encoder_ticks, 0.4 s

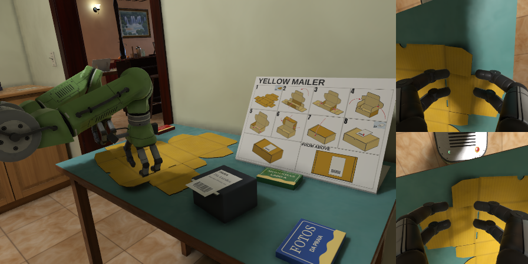R joints -7 -39 69 74 142 129 57, 397 -126 52, 1 14 -99, 8 99 14, 41, tips 18 -29 130, 18 28 130, -18 28 130, -18 -29 130. L joints 6 -19 45 85 128 149 21, 426 200 52, -1 -14 -99, 9 99 -14, 42, tips 18 29 131, 18 -28 130, -18 -28 130, -18 29 130. Torso joints 710. Base. Camera 40 -821 388, 61 73 -29, 75 -66 -8
1974,1607,2839,2889,3661,3518,2694,41,18,-29,130,18,28,130,-18,28,130,-18,-29,130,2117,1835,2563,3015,3503,3739,2291,42,18,29,131,18,-28,130,-18,-28,130,-18,29,130,710,0,0,2048

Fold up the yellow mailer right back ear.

2098,1746,2813,2755,3665,3512,2572,43,18,-30,130,18,30,131,-18,30,131,-18,-30,130,2191,2014,2492,2870,3549,3674,2261,44,18,30,131,18,-30,131,-18,-30,131,-18,30,130,710,0,0,2048
